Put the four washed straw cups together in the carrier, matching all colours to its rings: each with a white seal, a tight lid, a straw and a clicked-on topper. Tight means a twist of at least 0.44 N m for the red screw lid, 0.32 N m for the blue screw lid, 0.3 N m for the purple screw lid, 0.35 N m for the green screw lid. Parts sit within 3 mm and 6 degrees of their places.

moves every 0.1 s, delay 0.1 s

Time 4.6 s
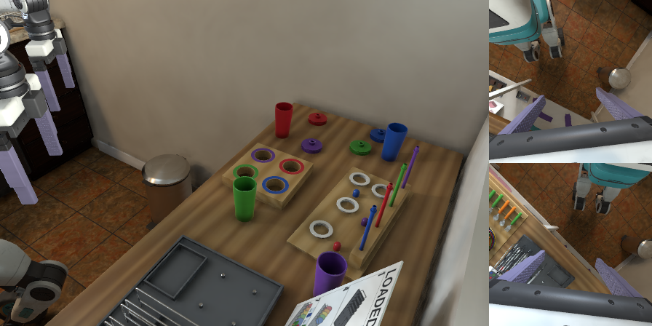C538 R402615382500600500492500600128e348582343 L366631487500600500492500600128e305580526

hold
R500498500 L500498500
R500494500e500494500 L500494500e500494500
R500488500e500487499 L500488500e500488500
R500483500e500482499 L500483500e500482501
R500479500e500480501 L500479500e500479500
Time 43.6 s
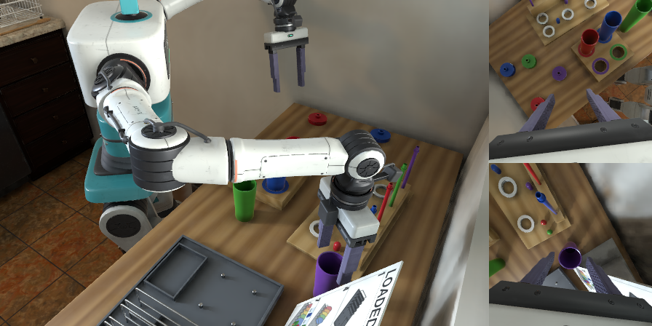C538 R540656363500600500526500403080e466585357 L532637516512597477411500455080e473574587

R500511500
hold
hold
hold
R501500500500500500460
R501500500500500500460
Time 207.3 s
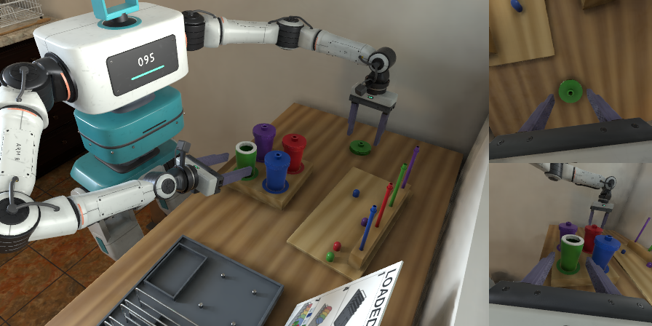C538 R492663453566531569572500431078e397619357 L593674499500600500423500563082e531602541

R516508518e515522512 L499520500
R518509518 L500521499
R513506514 L500517500
R508503508 L501509500
L500503500
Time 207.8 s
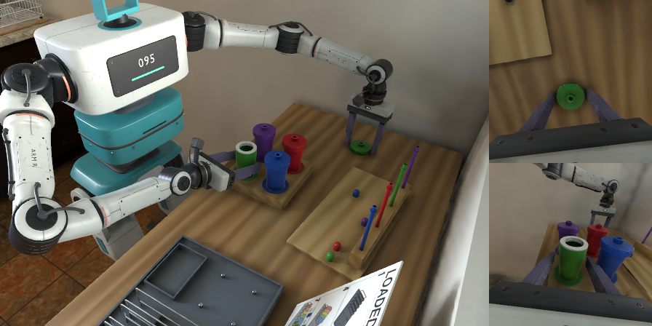C538 R500666461565531569573500431078e404628362 L593683499500600500423500563082e531606540

hold
hold
R500500500500500500460 L500500500500499500460
R500500500500500500460 L500500500500499500460
R500500500500500500460 L500500500500500500460
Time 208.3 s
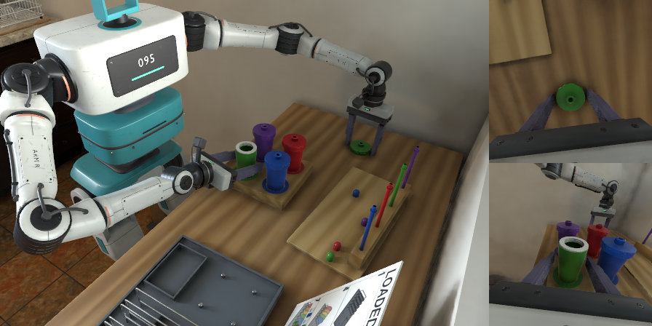C538 R501667462566531569572500431078e405629363 L593684499500600500422500563082e531606540

hold
hold
R500500500500500500460
R500500500500500500490 L500500500500500500460
R500500500500500500490 L500500500500500500490
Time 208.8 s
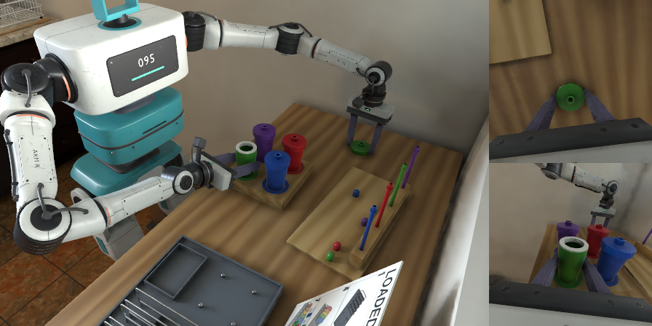C538 R501667462566531569572500431056e405629363 L593684499500600500422500563068e531606540

R500500500500500500490 L500499500500500500490
L500495500500500500490
L500489500
L500481500
L500477500
L500482500
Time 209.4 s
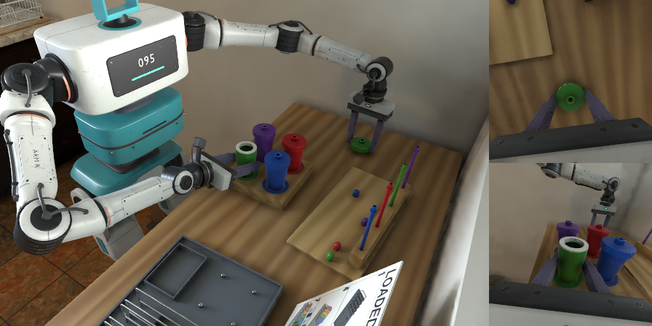C538 R501667462566531569572500431056e405629363 L593679499500600500422500563068e531604541

L500490500
L500496500
hold
hold
L495494498
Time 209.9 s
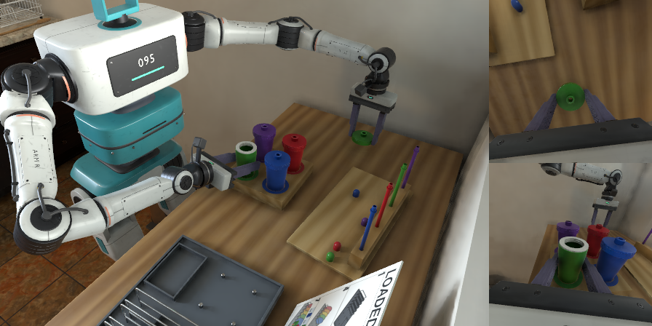C538 R501667462566531569572500431056e405629363 L593674499500600500422500563068e531602541

L489487496e497492511
L480477492e497488514
L472468490500501501500
L468463488
L465463487
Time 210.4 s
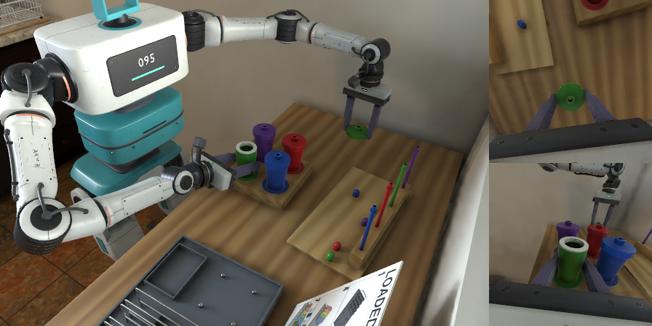C538 R501667462566531569572500431056e405629363 L585664496501600500423500564068e530598547

L462466485500501501500
L460469485
L457474484
L454480482500501501500
L452486481
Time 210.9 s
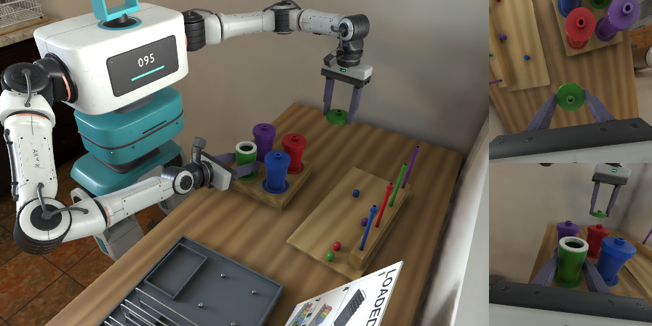C538 R501667462566531569572500431056e405629363 L564647488501600500423501564068e528594552

L451491481
L450496481
L450499480500501501500
L450500480e505497487
L450501480e506496483
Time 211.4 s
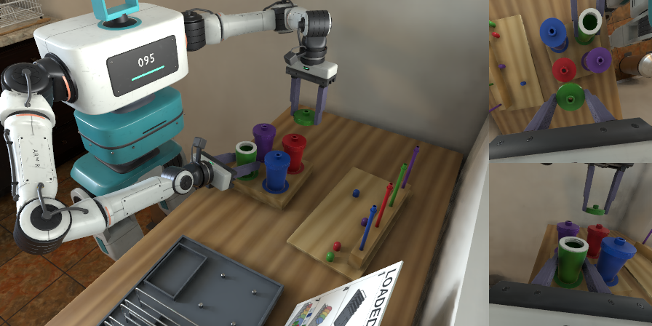C538 R501667462566531569572500431056e405629363 L538642478501600500424501565068e529593550

L450502480499501502500e506497480
L451504480e506497476
L455507482500501501500e507500474
L461509485e506503474
L473511490e503502481
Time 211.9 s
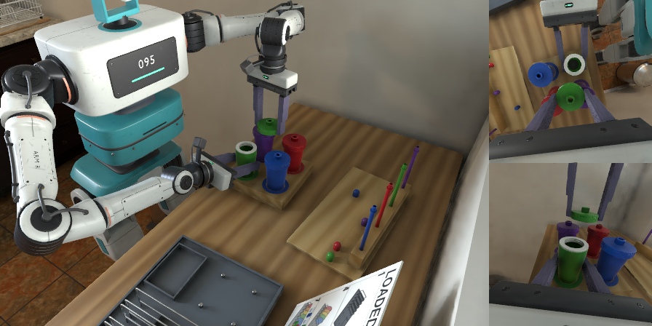C538 R501667462566531569572500431056e405629363 L512644468501600500425500567068e532591538

L485511495
L494506497
L498504499
hold
hold
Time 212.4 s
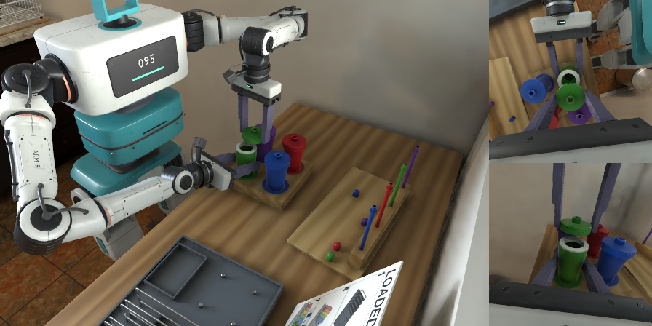C538 R501667462566531569572500431056e405629363 L503648465500600500425500567068e533593533

L500500500
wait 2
L497501497
L494502493
L491503489
L488504487
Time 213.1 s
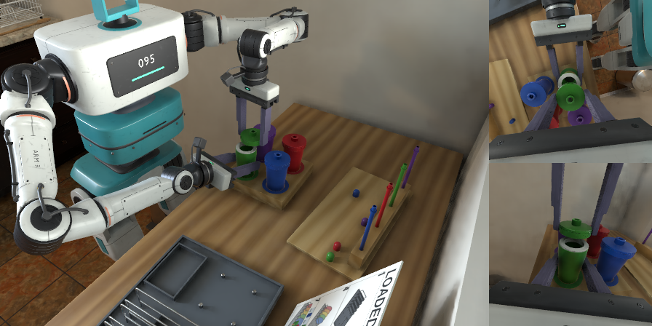C538 R501667462566531569572500431056e405629363 L502649463500600500426500567068e533593531

L489503489
L493503492
L496505496
L499507498
L500507500
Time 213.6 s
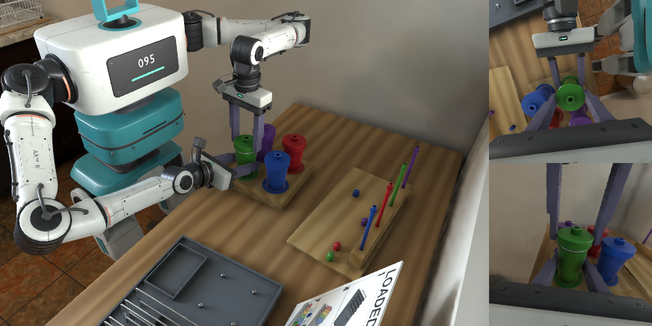C538 R501667462566531569572500431056e405629363 L498652458500600500425500567068e534594524

L500507500
L500504500
hold
hold
L500501500500521500500
L500502500500542500500
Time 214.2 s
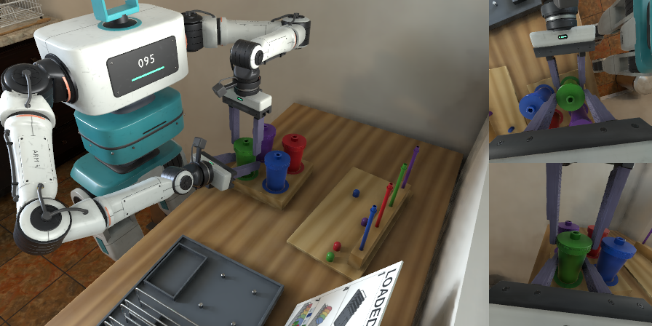C538 R501667462566531569572500431056e405629363 L498654458500600500426500567068e534595524

L500502500500550500500
L500502500500551500500
L500502500500551500500e500499501
L500501500500551500500
L500502500500551500500
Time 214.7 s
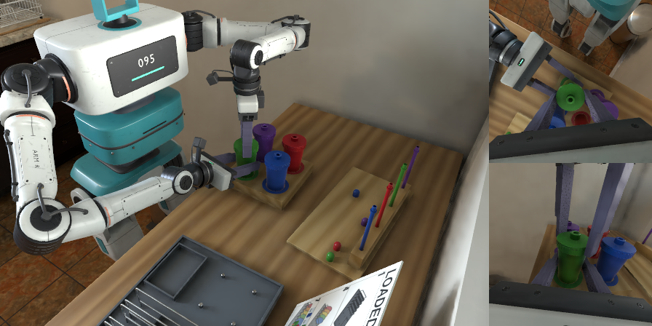C538 R501667462566531569572500431056e405629363 L498654458500600500503500600068e534596524

L500502500500550500500
L500501499500550500500
L500502499500550500500
L500502499500550500500
L500502500500551500500
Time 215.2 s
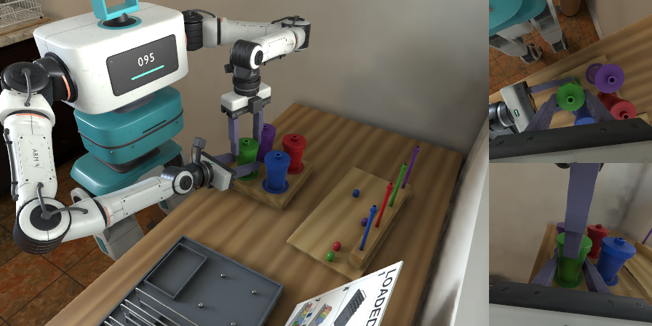C538 R501667462566531569572500431056e405629363 L498654459500600500583500556068e534597524

L500502499500551500500
L500502499500547500514e500500499
L500502499500529500510
L500501500500511500500
hold
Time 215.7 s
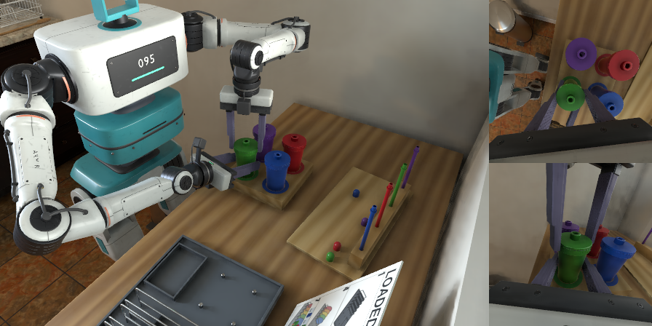C538 R501667462566530569572500431056e405629363 L498654459500600500598500478068e534597523

hold
L500501500
L500500500500496500500
L500500500500477500500
L500500499500458500500
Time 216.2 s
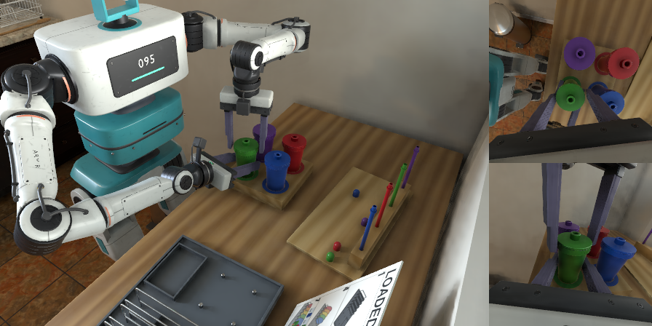C538 R501667462566531569572500431056e405629363 L498654459500600500598500478078e534598523

L500500499500449500500
L500500500500447500500
L500500500500447500500e501496503
L500500500500447500500
L500500500500447500500
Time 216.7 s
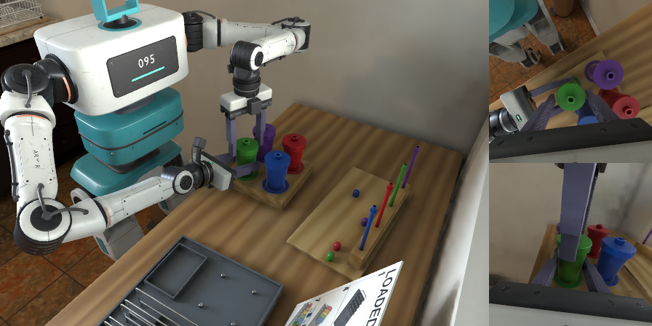C538 R501667462566531569572500431056e405629363 L498654458500600500577500564078e534597523

L500500500500447500500
L500500500500447500500
L500500500500448500500
L500500500500448500500e501496503
L500500500499447500500
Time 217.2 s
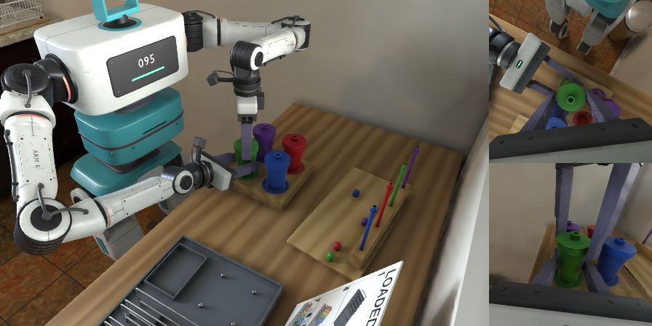C538 R501667462566531569572500431056e405629363 L498654458500600500488500599078e534597523

L500500500500447500500
L500500500500447500500
L500500500500447500500
L500500500500447500500
L500500500500448500500e501497501
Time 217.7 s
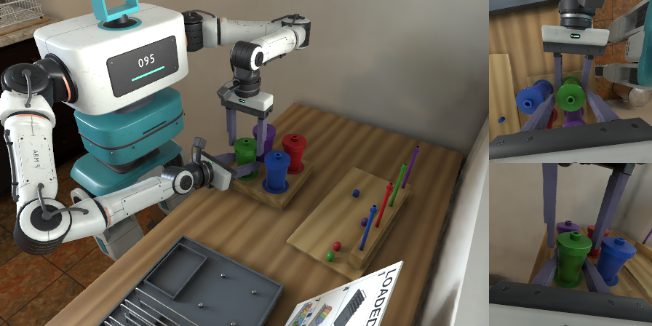C538 R501667462566531569572500431056e405629363 L498654458500600500410500543078e534595524

L499500500500448500500
L499500500500447500500
L500500500500447500500
L500500500500447500500
L500500500500447500500e500494502
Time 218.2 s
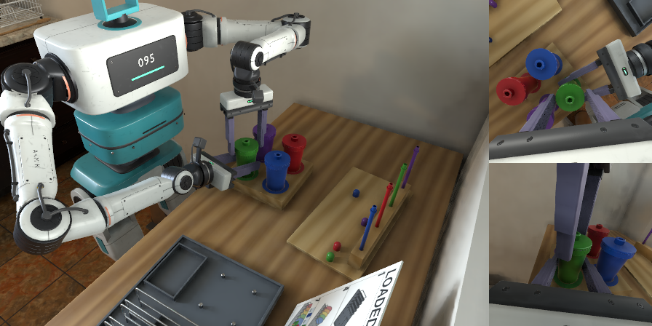C538 R501667462566531569572500431056e405629363 L498654458500600500415500448078e534595524

L500500500500447500500
L500499500500447499500
L500500500500448500500
L500500500500448500500
L500500500500447500500
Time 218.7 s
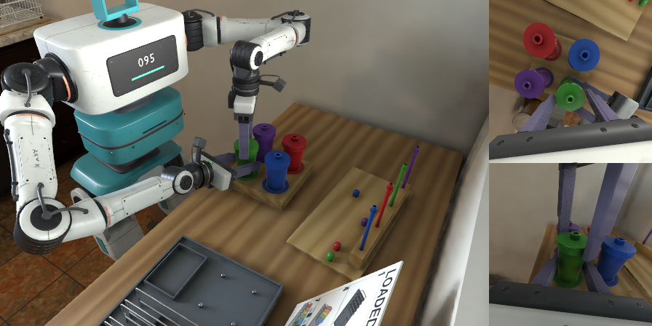C538 R501667462566531569572500431056e405629363 L497654458500600500498500400078e534593524

L500500500500451500500
L500500500500469500500
hold
hold
L500500500500500500460
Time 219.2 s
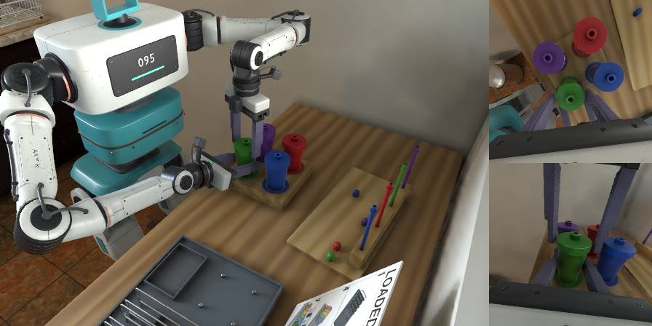C538 R501667462566531569572500431056e405629363 L497654458500600500561500421078e534593524

L500500500500500500460
L500500500500500500460
L500500500500500500460
L500500500500500500490
L500500500500500500490
L500500500500500500490
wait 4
L500500500500523500500
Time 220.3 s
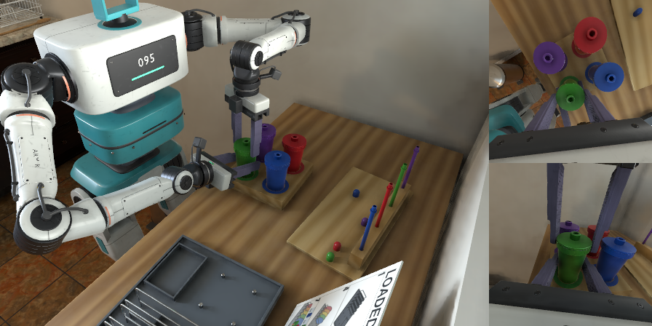C538 R501667462566531569572500431056e405629363 L497654458500600500561500421068e534593524

L500500500500545500500e500498501
L500500500500552500500
L500500500500552500500
L501500500500553500500
L501500500500553500500
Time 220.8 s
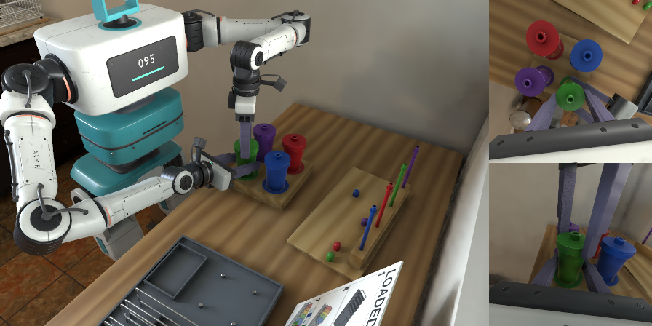C538 R501667462566531569572500431056e405629363 L497654458500600500483500401068e534593524

L500500500500553500500
L500500499500553500500e500501498
L500500499500553500500
L500501500499553500500
L500500500499553500500
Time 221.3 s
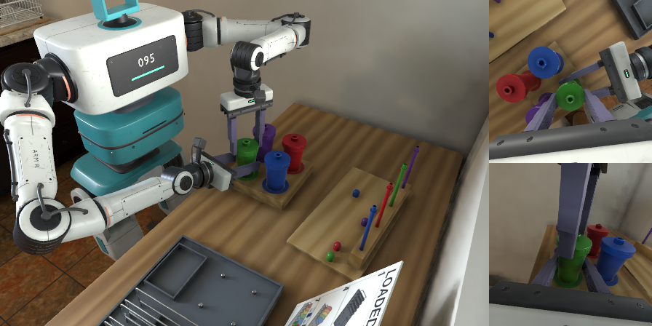C538 R501667462566530569572501431056e405629363 L498654458500600501408500461068e534594524

L500500499500553500500e501499500
L500500499500553500500
L500500499499553500500
L500500499499553500500
L500500499500553500500
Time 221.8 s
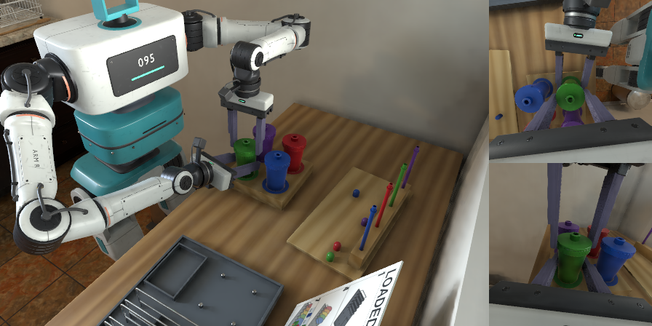C538 R501667462566531569572500431056e405629363 L498655459500600500418500557068e534595524

L499500499500553500500
L499500499499553500500e500498501
L499500500499553501500
L500500500500553501500
L500500499500553500500
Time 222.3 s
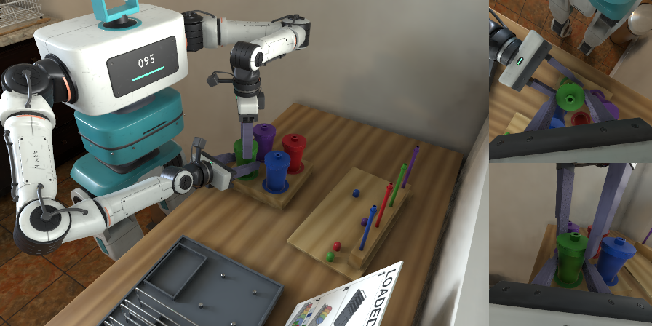C538 R501667462566531569572500431056e405629363 L498655459500600500503500600068e534596524

R500500500500500500500 L499500500500553500500
L499500500500553500500
L500500500500553501500e500500501
L500500500500553501500
L500500500500553500500
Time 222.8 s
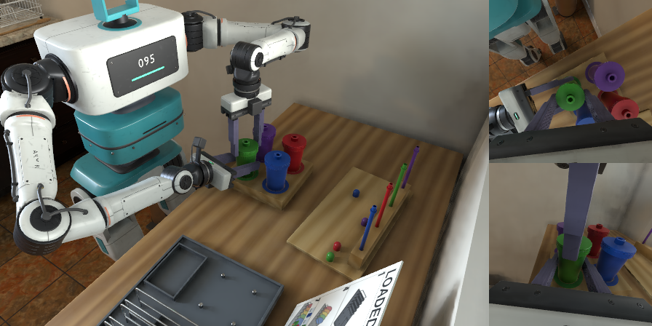C538 R501667462566531569572501431056e405629363 L498655458500600500586500551068e534597523

L500500500500553500500
L500500500500549500514
L500500500500531500510
hold
R500500500
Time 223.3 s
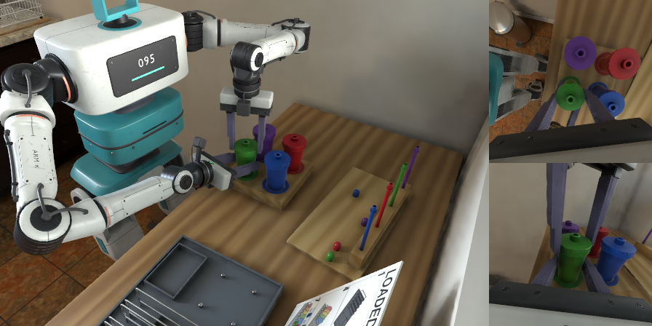C538 R501667462566531569572500431056e405629363 L498655458500600500597500477068e534598523

L500500500500500500500
hold
L500500500500496500500e500497500
L500500500500478500500e500497500
L500500500500459500500
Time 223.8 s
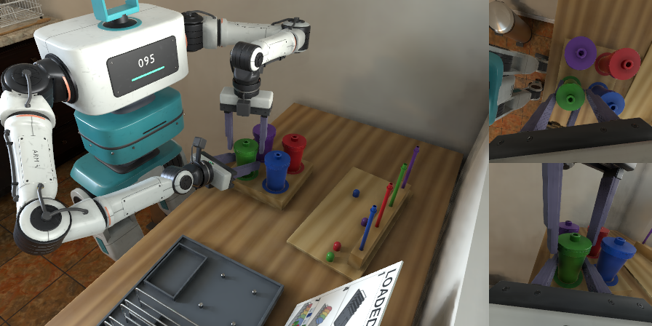C538 R501667462566531569572500431056e405629363 L498655458500600500599500483078e534598523

L500500500500451500500
L500500500500449500500
L500500500500448500500e500496500
L500500500500449500500
L500500500500449500500
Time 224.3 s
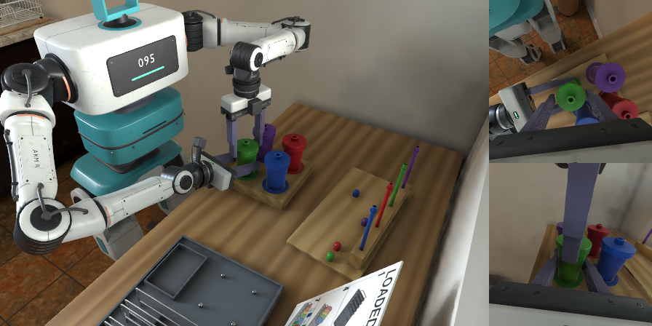C538 R501667462566531569572500431056e405629363 L498655458500600500572500569078e534597523

L500501500500449500500
L500500500500449500500
L500500501499448500500
L500500501499448500500e500496503
L500500500500449501500
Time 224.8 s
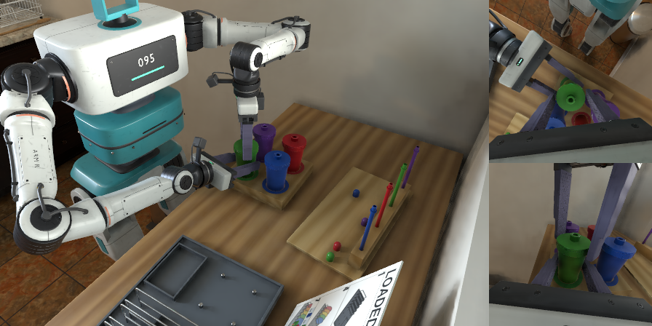C538 R501667462566531569572500431056e405629363 L498655458501600500484500599078e534597524

L500500499500449501500
L500500499500449500500
L500500500500449500500
L500500500500449500500
L500500500500449500500e500496500
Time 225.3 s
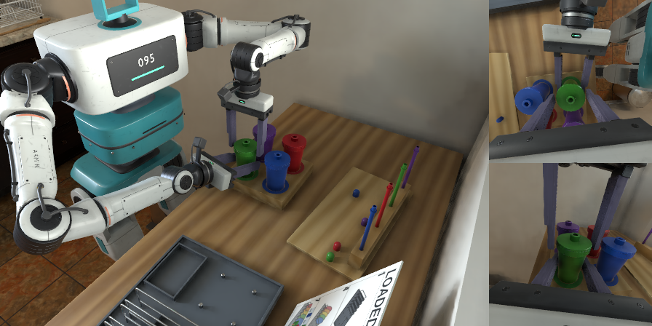C538 R501667462566531569572500431056e405629363 L498655458500600500409500542078e534596524

L500500500500449500500
L500500500500448500500
L500500501500448500500
L500500500500449500500
L500500500500449500500
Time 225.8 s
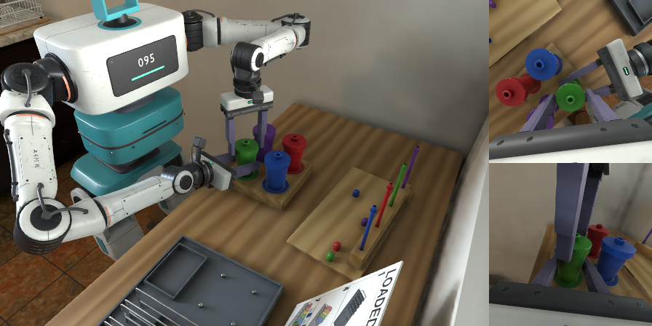C538 R501667462566531569572500431056e405629363 L498655458500600500414500449078e534595524

L500500500500449500500e500496499
L500500500500449500500
L500500500500449500500
L500500500500449500500
L500499500500449500500
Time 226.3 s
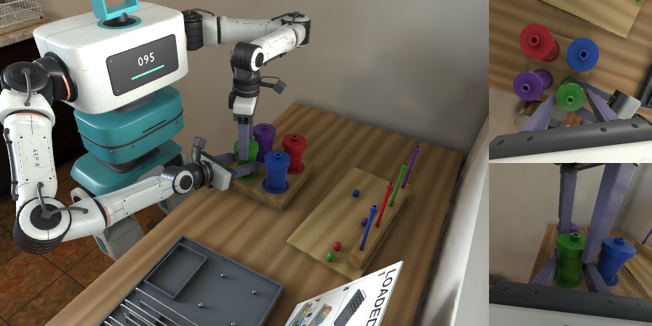C538 R501667462566531569572500431056e405629363 L498655458500600500493500400078e534594524

L500500500500452500500e499495499
L500500500501470500500
L500500500501489500500
hold
L500500500500501500460
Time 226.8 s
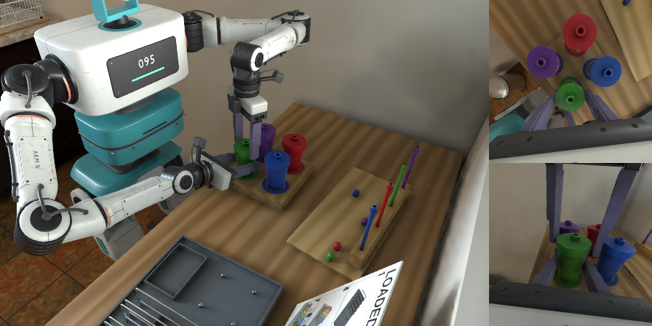C538 R501667462566531569572500431056e405629363 L498655458500600500548500412078e534593524

L500500500500501500460
L500500500500500500460
hold
L500500500500500500460
L500500500499500500490
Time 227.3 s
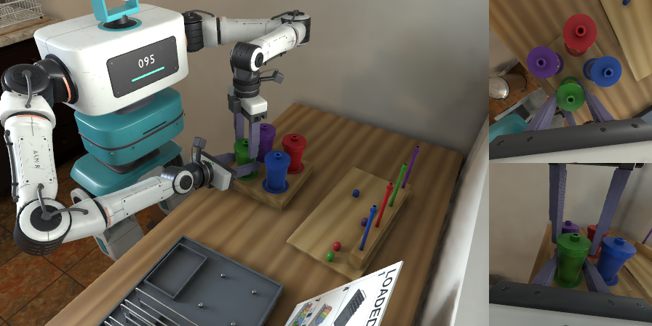C538 R501667462566531569572500431056e405629363 L498655458500600500547500412067e534593524

L500500500499500500490
L500500500500500500490
hold
hold
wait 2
L500500499500521500500
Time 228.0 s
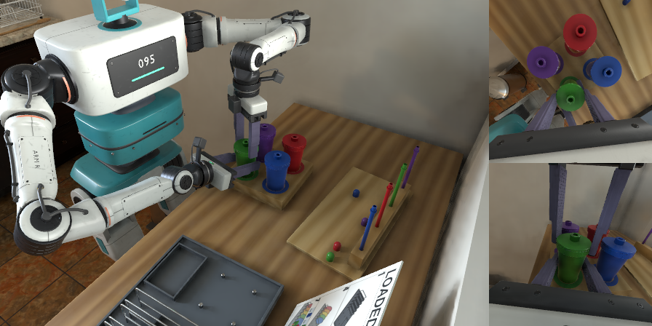C538 R501667462566531569572500431056e405629363 L498655459500600500547500412067e534593524

L500500499500542500500
L500500500500549500500
L500500500499549500500
L500500500500549500500
L500500500500549500500e500499500
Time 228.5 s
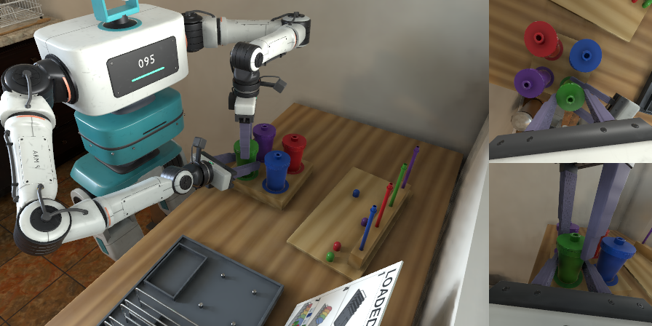C538 R501667462566531569572500431056e405629363 L498655458500600500482500402067e534594524

L500500500500550500500
L500500500500550500500
L500501500500549500500
L500500499500549500500
L500500500500550500500
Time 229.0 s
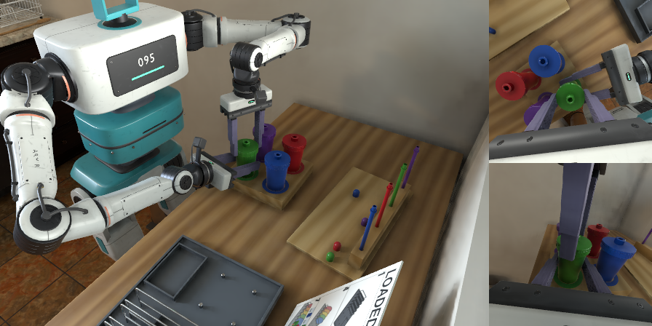C538 R501667462566531569572500431056e405629363 L498655459500600500410500456067e534595524

L500500500500550500500
L500500500500549500500e500498500
L500500500500549500500
L500500500500550500500
L500500500500550500500
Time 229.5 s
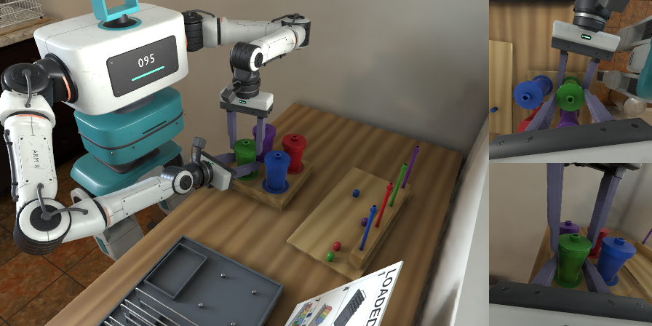C538 R501667462566531569572500431056e405629363 L498655458500600500411500546067e534595524

L500500500500549500500
L500500500500549500500
L500500500500550500500
L500500499500550500500e500498499
L500500500500549500500
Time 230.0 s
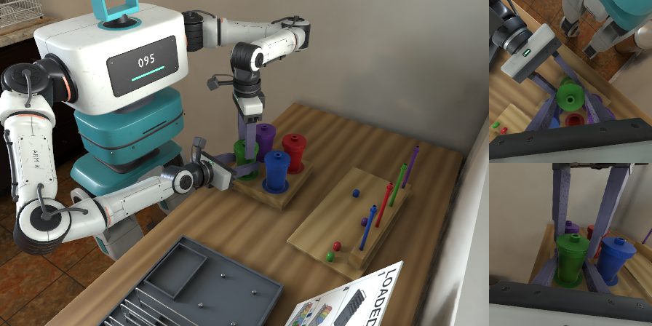C538 R501667462566531569572500431056e405629363 L498655458500600500485500599067e534597524

L500500500500548500500
L500500500500541500500
L500500500500532500500
L500500500500524499500
L500500500500520499500
